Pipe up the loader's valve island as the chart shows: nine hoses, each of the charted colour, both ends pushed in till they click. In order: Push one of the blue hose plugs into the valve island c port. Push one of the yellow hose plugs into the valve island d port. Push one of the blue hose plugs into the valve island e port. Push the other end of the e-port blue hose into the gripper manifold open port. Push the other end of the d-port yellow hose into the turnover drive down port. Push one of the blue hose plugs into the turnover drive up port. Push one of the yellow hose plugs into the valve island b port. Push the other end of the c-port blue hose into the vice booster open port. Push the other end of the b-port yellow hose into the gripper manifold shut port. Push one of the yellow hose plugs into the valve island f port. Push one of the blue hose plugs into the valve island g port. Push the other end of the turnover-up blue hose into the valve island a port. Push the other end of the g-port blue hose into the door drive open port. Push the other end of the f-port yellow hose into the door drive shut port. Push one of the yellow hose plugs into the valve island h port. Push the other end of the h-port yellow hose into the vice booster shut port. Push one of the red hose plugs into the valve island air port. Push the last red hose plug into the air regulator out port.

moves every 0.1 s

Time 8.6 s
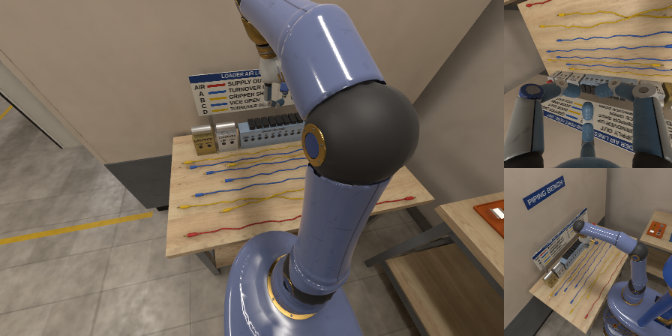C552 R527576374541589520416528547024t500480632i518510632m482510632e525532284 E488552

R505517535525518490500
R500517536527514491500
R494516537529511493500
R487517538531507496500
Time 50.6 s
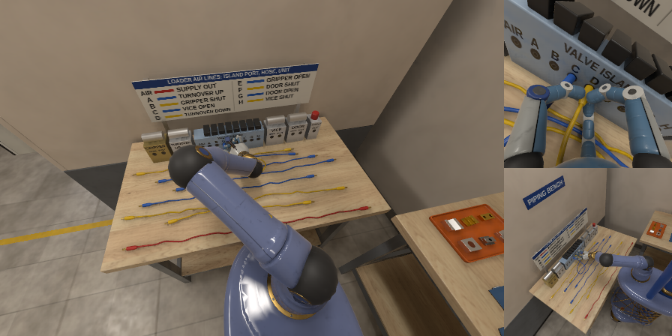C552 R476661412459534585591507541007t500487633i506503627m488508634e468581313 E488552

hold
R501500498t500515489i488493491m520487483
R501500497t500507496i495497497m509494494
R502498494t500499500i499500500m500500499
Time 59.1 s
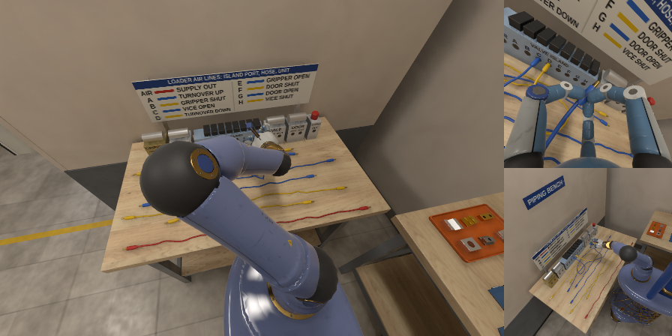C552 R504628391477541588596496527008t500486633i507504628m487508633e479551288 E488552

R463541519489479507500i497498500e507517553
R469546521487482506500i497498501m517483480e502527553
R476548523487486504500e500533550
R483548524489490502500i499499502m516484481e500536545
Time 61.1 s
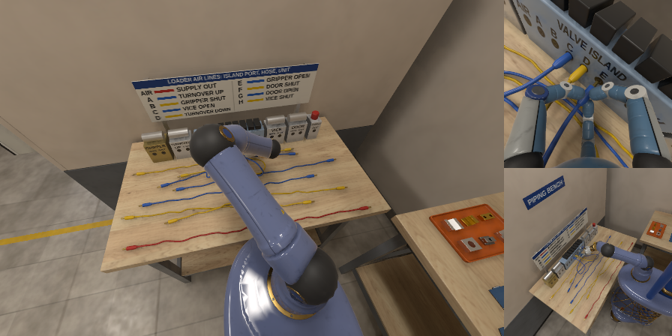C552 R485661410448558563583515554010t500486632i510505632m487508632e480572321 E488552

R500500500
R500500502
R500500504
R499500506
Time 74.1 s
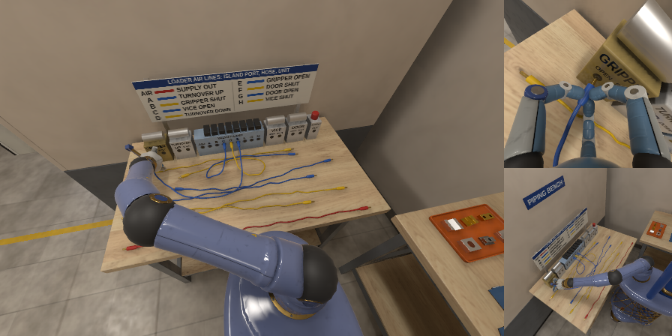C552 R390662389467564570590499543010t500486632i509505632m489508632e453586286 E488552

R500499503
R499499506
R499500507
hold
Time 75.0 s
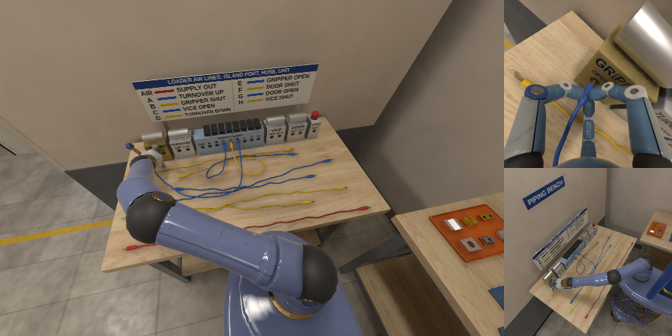C552 R389661391467563571590498543010t500486632i509505632m489508632e453588287 E488552

R500502503518508501500t499517485
R499500502523509502500t499516487i493496497m516482481
R499497502522509502500t499516487
R498497501511504501500
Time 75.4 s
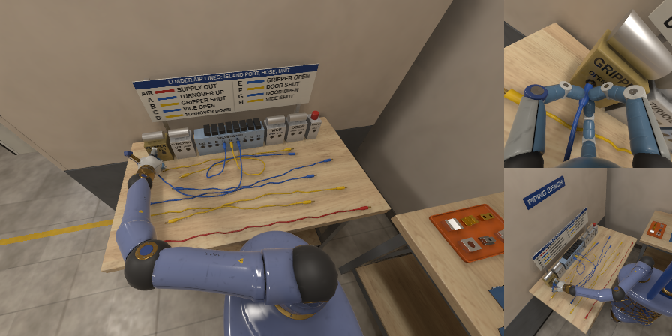C552 R389662392475543587594491532009t500485632i509504632m489508632e447615271 E488552

R500499502499499500500t499516487i495497497m515482481
R501499502496498500500t499516487i496498497m514482482
R500499502t499515488i497498498m514482483
Rt499515488
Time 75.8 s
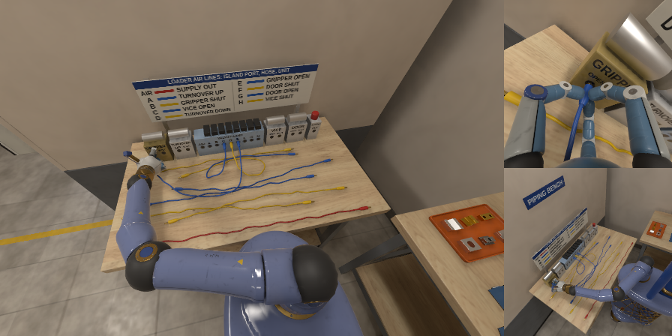C552 R389661392475542587594491532009t500486632i508504632m489508632e447613272 E488552

Rt499515488
Rt499517486i496497497m517481479
R500499502t499518485i495497496m518481478
R499499503i494496496m517481479
R499499506t499517486m516481480
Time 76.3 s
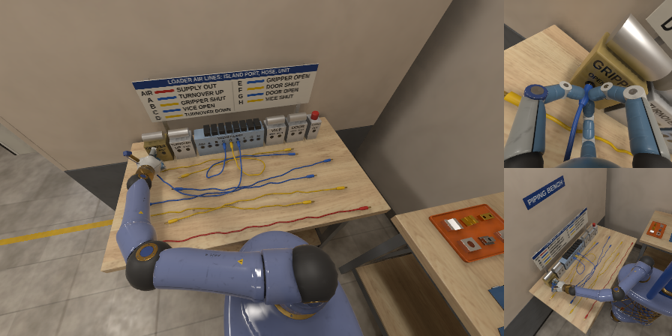C552 R388661393475542587594491532009t500486632i508505632m489508632e446613272 E488552

R499499508
R498499510
R498499511t499517486i495496497
R498499511t500515490i485491485m520488483
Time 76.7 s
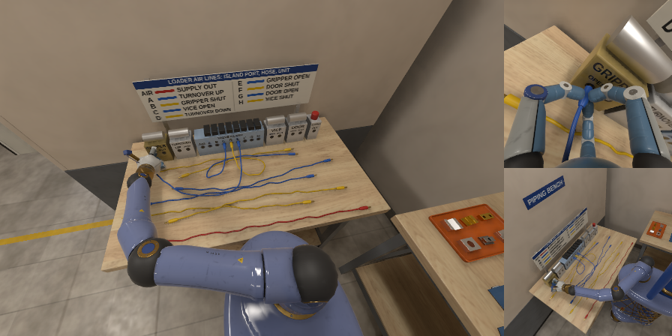C552 R388661394475542587594491532009t500486631i507505630m487507631e446613274 E488552

hold
R500499504
R502500497i488492489
R502500496
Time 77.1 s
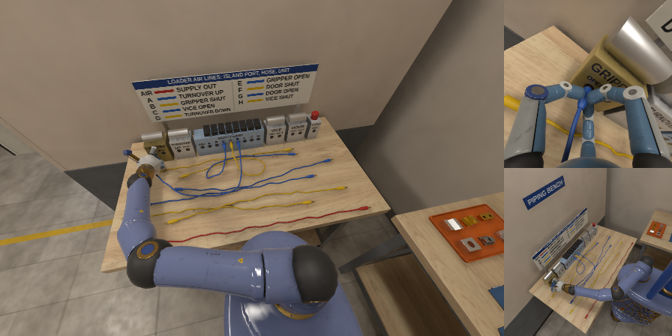C552 R388661393474542587594491532008t500486632i506504627m488508633e447613273 E488552

Rt500514490i490494492m519488484
Rt500515488i489494491m519488482
Rt500516487m520487480
Rt500512491i491495493m516490486
Rt500504497i497498498m506496496
Rt500499500i501500500m499500500
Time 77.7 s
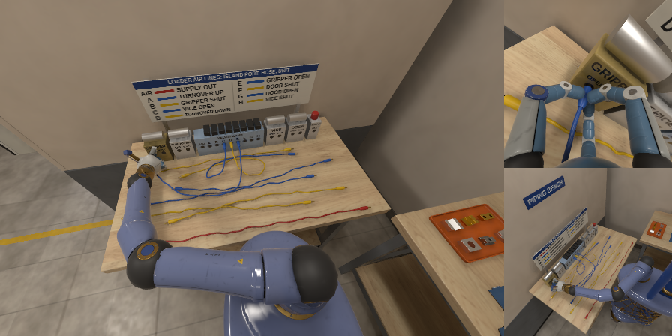C552 R388661393475542587594491532008t500485633i506503628m489508633e447613272 E488552

Rt500498500i501501500
Rt500498500i502501500m498501500
Rt500497499i503502500m498501499
Rt500495500i506504501m495502499
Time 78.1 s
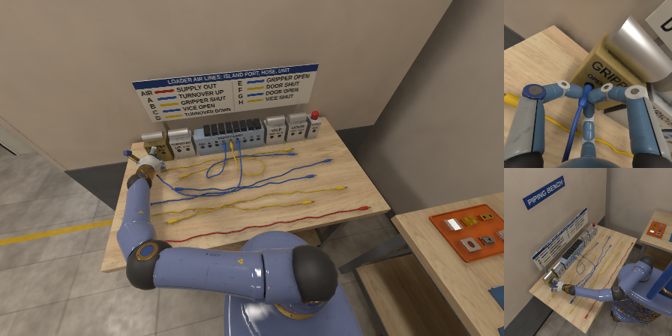C552 R388661393475542587594491532014t500482632i508505628m486509633e447613272 E488552

Rt500497500i507504503
Ri507504504m497501500
Rm499500500
R501501500502501501500i503502502
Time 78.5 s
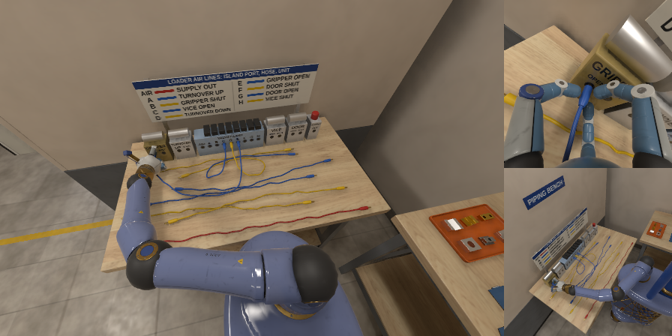C552 R388661393475542587594491532023t500480633i515509631m482511633e447613272 E488552

R502504498510504503500
R501506494517507505500
R498504493514504505500i501500501
R498502496
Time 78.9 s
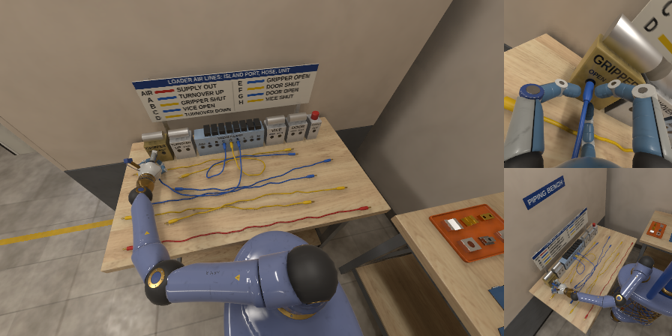C552 R389663391478525594597492524024t500480633i517510632m482510633e449634267 E488552

hold
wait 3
Rm501499500
hold
hold
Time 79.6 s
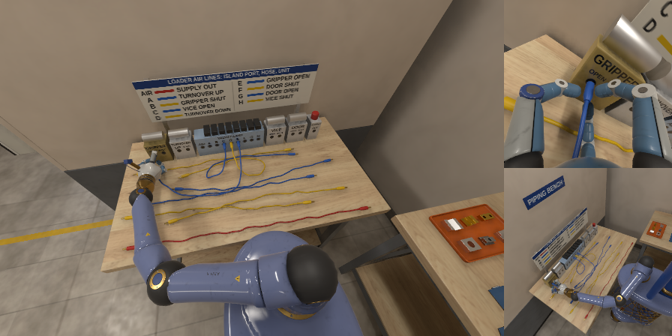C552 R388663391478524595597492524024t500480633i517510633m483510632e449636266 E488552

R501500498
R501501497t500503500i497499500m502498500
R500500498t500505500i496498500m504498500
Ri496497500m504498500
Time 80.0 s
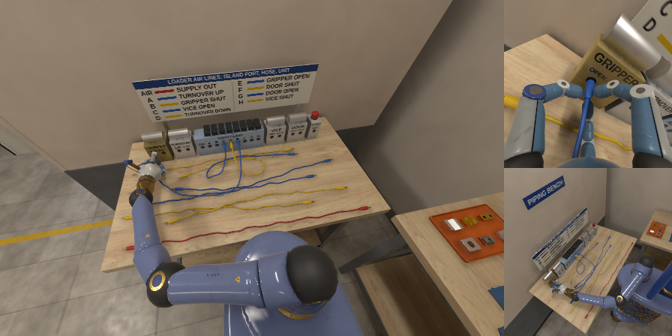C552 R389663390478524595597492524019t500483633i515509633m485508633e449636266 E488552

Rt500504500i496497500m504498500
Rt500504500i496497500m504498500
Rt500504500i495497500m504497500
Rt500499500i500500499m504497500
Rt500500499i498499498m501499499
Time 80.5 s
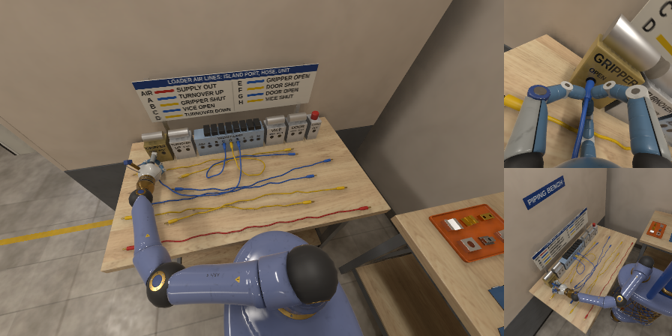C552 R388663390478524595597492524010t500487633i512507634m489506633e449636266 E488552

Rt500507495i490494492m509495493
Rt500513492i483491487m514492487
Ri483490486m515492487
R499500503i483490487
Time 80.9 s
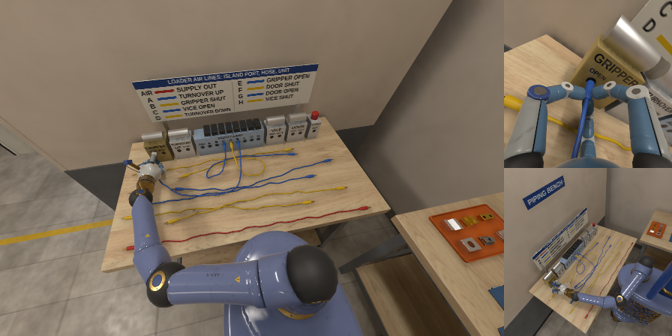C552 R388663390478524595597492524008t500488632i512507633m491505632e449636266 E488552

R499501505t500512492i482489486m516491487
R499501508t500514490i480488483m518490484
R499501510t500515489i479487481m519489482
R499501511t500516488i478486480m520489481
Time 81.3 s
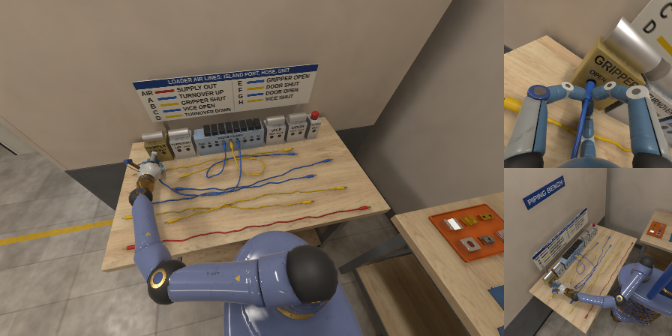C552 R388663392478524595597492524008t500488632i511508632m490505632e449636268 E488552

R498502512i478486481
R499502510
R499501508
R500502504
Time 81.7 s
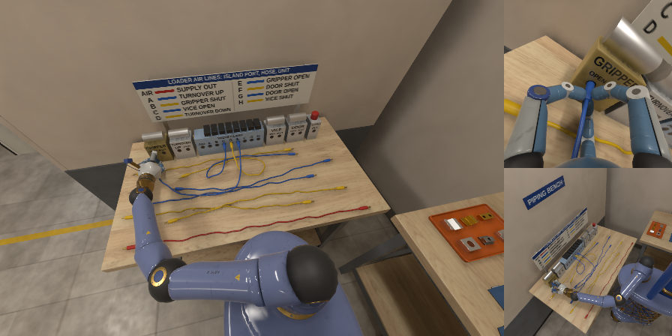C552 R388663392478523595597492524009t500488632i511508632m490505632e449636268 E488552

R501502499
R502502499
hold
R501501500
hold
Rm520489481
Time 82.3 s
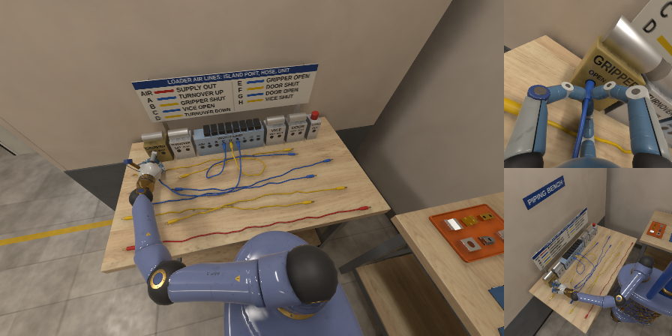C552 R388663391478523595597492524008t500488632i511507633m490505632e449636267 E488552

Rt500511492i484490486m514492487
R501501498t500500498i496497495m502499496
R502500496t500493501i505502500m493504500
R503497492t500492501i506503500m492505501
R506490489t500492501i507504501m491506502
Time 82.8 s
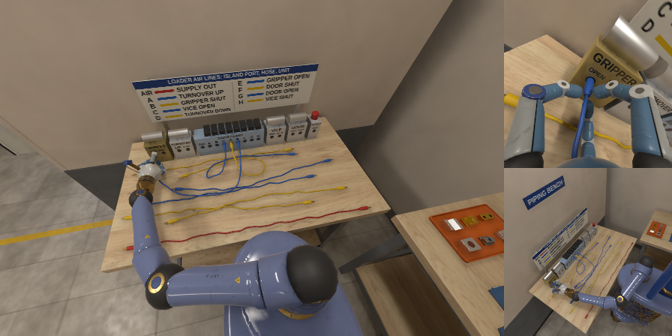C552 R389662389478524595597492524020t500481633i515509632m485509632e449635265 E488552

R510482489500499499500t500497500i504502500m493504501
R515473490499492495500i501500500m497502500
R520467490498484490500m501500500
R525474493498477486500t500501500m502499500e504393509
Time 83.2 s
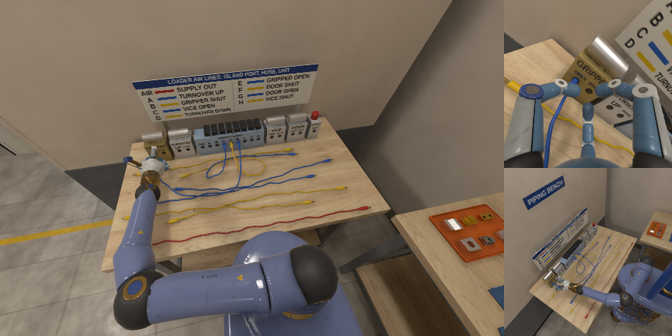C552 R396650385465527590590483540026t500479633i518510633m481511633e447613257 E488552

R527483495497472483500e516395534
R527490498496468482500e526407550
R528493500495467483500e533426558
R529498502495468483500
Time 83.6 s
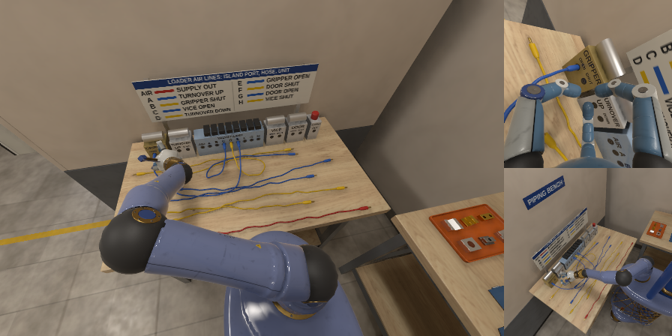C552 R408646383438543566556465575024t500480633i517510633m482510633e456575274 E488552

R531500504496468483500
R532502505496468483500e529477551
R532506506495468482500e521492545
R532509507496468482500e515504542
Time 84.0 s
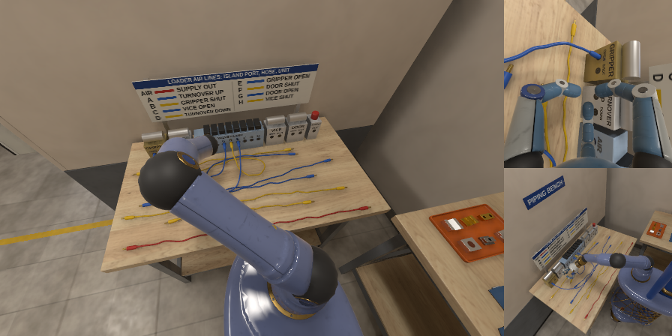C552 R420649384429562532506460591024t500480633i517510633m482510633e468564294 E488552

R532512508496469482500e510513540
R531515508496470482500e505521538
R528518508497472483500
R522522507498477486500
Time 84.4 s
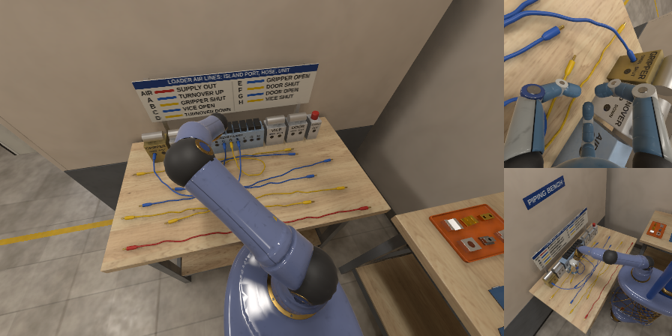C552 R432656385440580500458468585024t500480633i517510633m482510633e470572309 E488552

R514522505498483490500
R507513502499491495500
R503504501
hold
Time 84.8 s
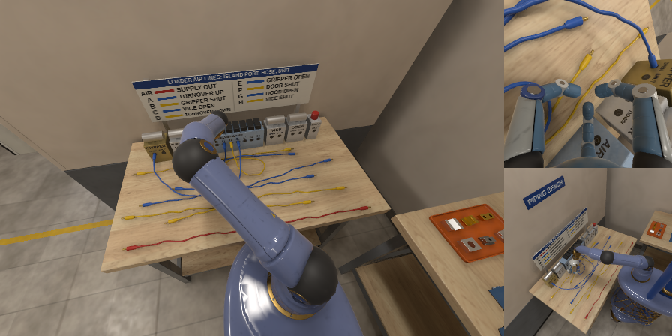C552 R435661385446584493446472580024t500480633i517510633m482510633e471578315 E488552

R500500501500500500500
hold
R498502498500498500500
R484511489500488499500
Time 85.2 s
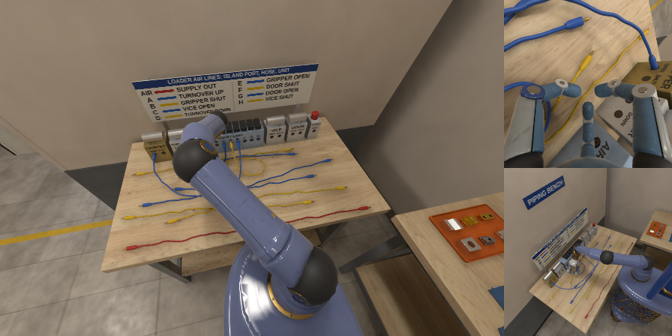C552 R434662385446584491443472578024t500480633i517510633m482510633e470578315 E488552

R470522480500479499500
R472530480499480500500
R482530487499486501500
R492519494500493501500
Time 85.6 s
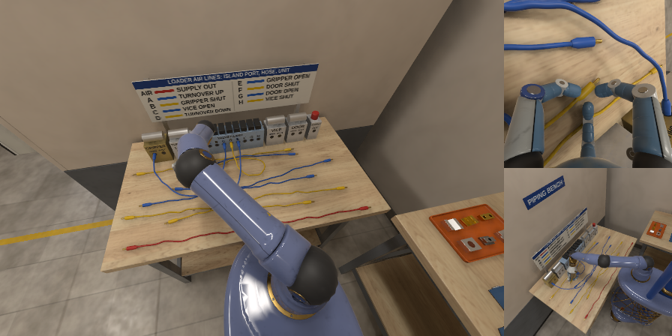C552 R424673377451584477426474562024t500480633i517510633m482510633e468589318 E488552

hold
hold
hold
R500502500
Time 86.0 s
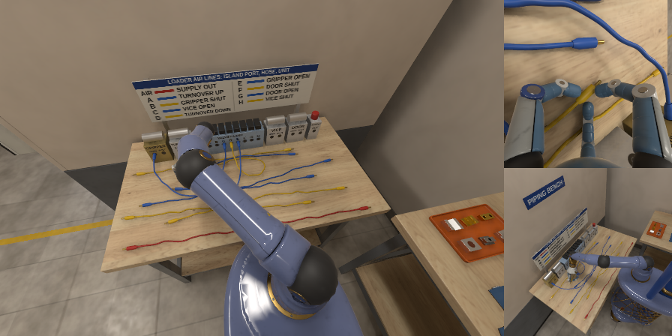C552 R423675377451584476425473560024t500480633i517510633m482510633e468590318 E488552

R499505500t500502500i497499500m502498500
Rt500505500i496498500m504497500
Ri496498500
Rt500504500i496497500m504497500
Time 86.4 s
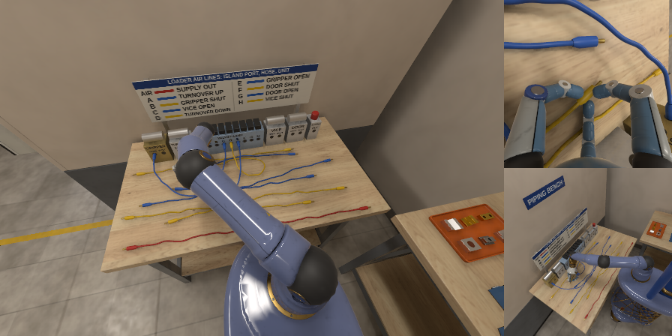C552 R423675377451584477425473560016t500484633i514508633m486509632e467590319 E488552

Rt500504500i499500500m504497500
Rt500502498i496498498m503497498
R500502499t500502498i495497497m504497497
R500497499498500503500m503497497
R500490500496500507500t500502498
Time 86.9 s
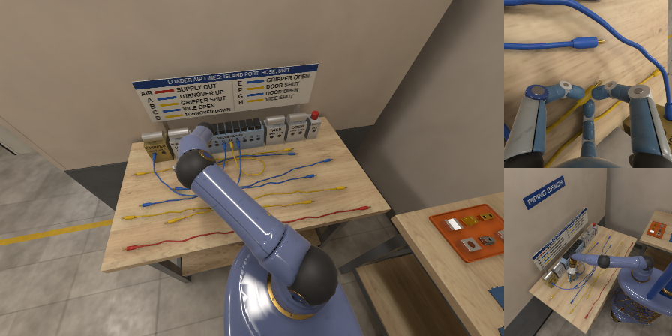C552 R423675377449583476425472561012t500485632i511507631m488508632e468590319 E488552

R501482501495500510500t500504498i498499500m504496497
R501479500495500511500m505496496
R501486500497500507500t500505498i498499500m506495496
R500495500t500505497i497498499m507494495
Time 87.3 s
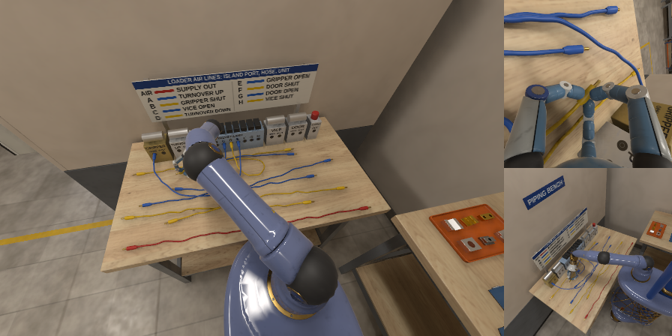C552 R423668377439574471430466562011t500486632i510506631m488508632e472587322 E488552

R500499501499500501500t500506496m507493494
Ri496498498m508493493
hold
Rt500508495i496498498m509492492
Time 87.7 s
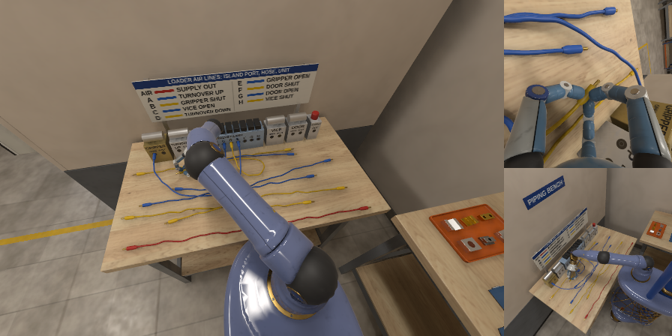C552 R423668377438573470430466563010t500486632i509505630m488508633e472587323 E488552

Rt500508494i496497498m510491491
R499500499
Rt500509493m511490489
R500500499
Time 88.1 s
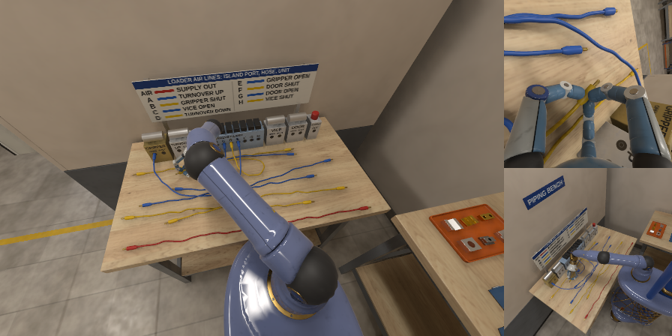C552 R423668377438573470430466563009t500486632i508504629m488508632e472587323 E488552

Rt500510492i496497498m513489488
hold
Rt500511491i495497498m514487486
hold
R501487498498502504500
